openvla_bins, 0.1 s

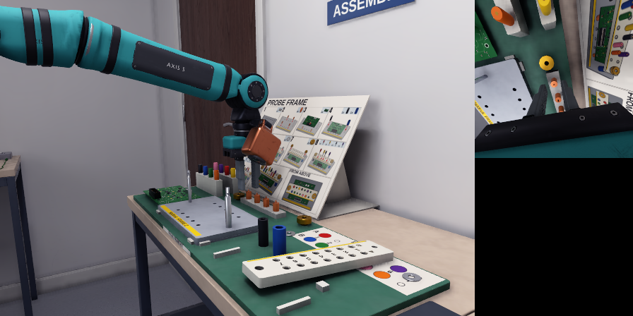R 27 64 902, 3 99 16, 88 -10 46, 28. Camera 265, -3 -99 -16

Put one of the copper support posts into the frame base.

128 131 129 128 128 128 64
